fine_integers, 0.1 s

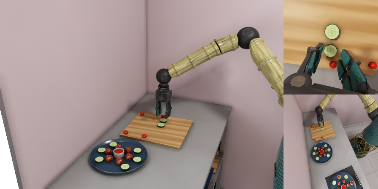R 771 -407 868, -1 0 -100, 98 -19 -1, 46. Base. Camera 383 1049 1659, 31 -86 -41, -94 -33 -1
77137,-40652,86766,-24178,-20019,118,4560,0,0,0

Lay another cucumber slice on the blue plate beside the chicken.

77155,-40702,86018,-24192,-20010,130,5060,-2,1,1
